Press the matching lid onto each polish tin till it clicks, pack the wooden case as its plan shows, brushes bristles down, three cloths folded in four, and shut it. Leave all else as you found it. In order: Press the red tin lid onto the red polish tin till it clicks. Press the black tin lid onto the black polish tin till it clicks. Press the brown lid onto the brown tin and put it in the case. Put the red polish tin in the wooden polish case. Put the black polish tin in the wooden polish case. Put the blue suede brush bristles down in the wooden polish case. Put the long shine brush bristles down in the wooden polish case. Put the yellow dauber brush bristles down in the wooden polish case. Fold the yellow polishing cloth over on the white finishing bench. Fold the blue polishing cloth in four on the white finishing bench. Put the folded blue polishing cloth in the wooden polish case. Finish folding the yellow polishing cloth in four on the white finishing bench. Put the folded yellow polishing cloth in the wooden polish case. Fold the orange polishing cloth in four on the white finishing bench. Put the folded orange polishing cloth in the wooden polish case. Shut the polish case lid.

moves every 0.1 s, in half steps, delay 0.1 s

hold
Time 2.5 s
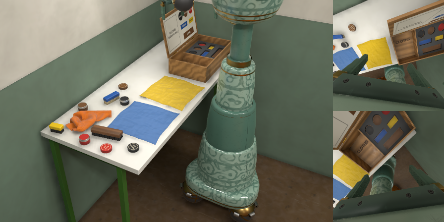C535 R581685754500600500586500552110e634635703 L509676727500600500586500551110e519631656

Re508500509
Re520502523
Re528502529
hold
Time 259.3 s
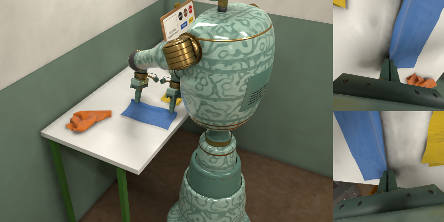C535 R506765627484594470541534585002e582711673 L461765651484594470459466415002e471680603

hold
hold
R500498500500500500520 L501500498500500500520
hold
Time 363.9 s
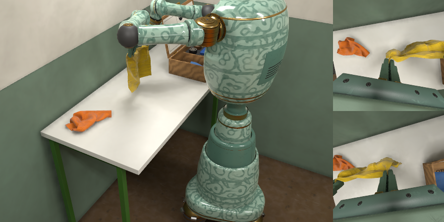C535 R471700697468594512546504589003e554666717 L453701662471594517576511565003e464640581

R480470520510502501500 L469468502501498508500
R490484518508500499500 L479480500502498507500
R497494516 L486490498
hold
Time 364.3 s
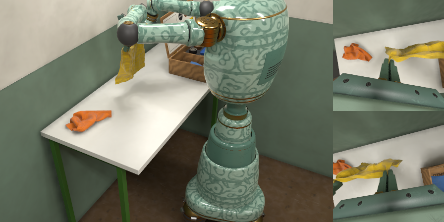C535 R468695698466593516546502589003e552662715 L449696664468593519575513564003e464639581

R504504511504502498500 L494498495499496502500
hold
hold
R507504511
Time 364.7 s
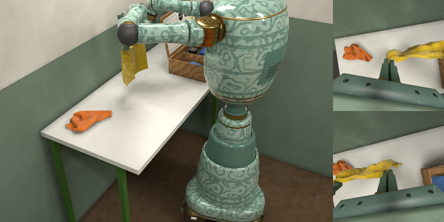C535 R467695698466593516546502589003e552662715 L449696664468593519575513565003e464639581

hold
hold
hold
hold
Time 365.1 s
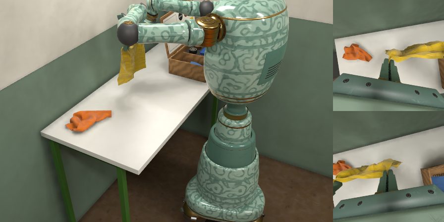C535 R468695698466593516546502589003e552662715 L449696664468593519575513565003e464639581

hold
hold
hold
hold
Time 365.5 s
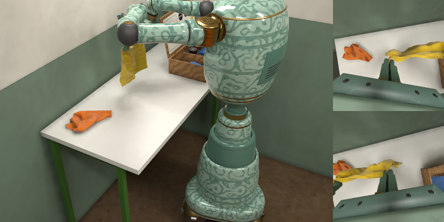C535 R468695698466593516546502589003e552662715 L449696664468593519575513565003e464639581

hold
hold
hold
hold
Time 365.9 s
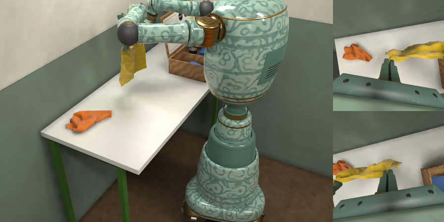C535 R468695698466593516546502589003e552662715 L449696664468593519575513565003e464639581

hold
hold
hold
hold
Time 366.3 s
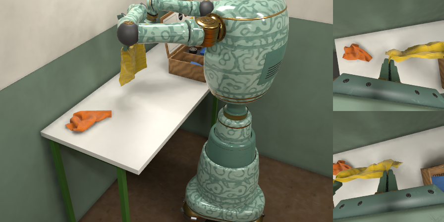C535 R468695698466593516546502589003e552662715 L449696664468593519575513565003e464639581

hold
hold
hold
hold
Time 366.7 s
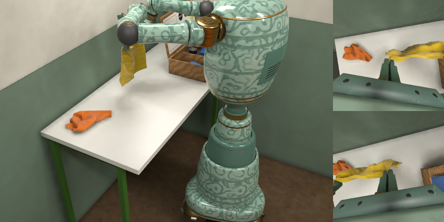C535 R468695698466593516546502589003e552662715 L449696664468593519575513565003e464639581

hold
hold
hold
hold
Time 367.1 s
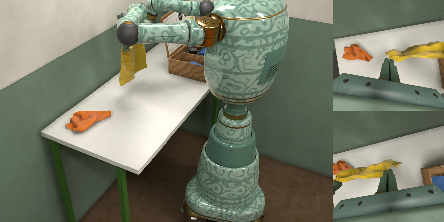C535 R468695698466593516546502589003e552662715 L449696664468593519575513565003e464639581

hold
hold
R509508508 L498504493
R513512503 L505508491
R520522498504502495500 L513516488497496500500
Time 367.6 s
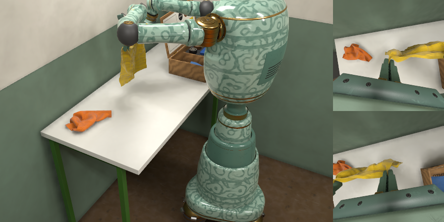C535 R468696697466593516546502589003e552663715 L450697663468593519575513565003e464639581

R525530492504502493500 L520522486496494499500
R532538488502502491500 L527530484
R537542484501502493500 L533536480496496499500
R540544484501502493500 L535540477495498496500
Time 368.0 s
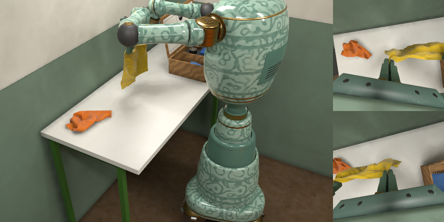C535 R474702694469594517547500588003e554668716 L456702661469594516574513566003e464641581

R540546484499500492500 L535542477497498495500
R540546487498500490500 L534542479497498495500
R540546487497500492500 L534544479495498496500
R540546484498500493500 L535544477495498496500
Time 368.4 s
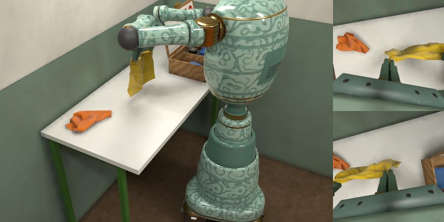C535 R481711690473595515547499588003e557674718 L463711657472595514574512566003e464644580

R540546484498500493500 L535544477497498495500
R540546484499500492500 L535544477497498495500
R540546484499500492500 L534544479497500495500
R540546487498500493500 L534544479497500495500
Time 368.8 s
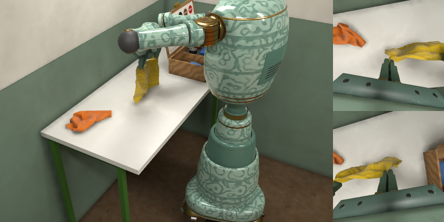C535 R487719686476596514547499588003e561680718 L470719653475596512575511565003e465648579

R540546487498500493500 L534542479497498495500
R540544484498500493500 L535542477497498495500
R540546484499500492500 L535544477497498495500
R540546484499500492500 L535544477495498496500
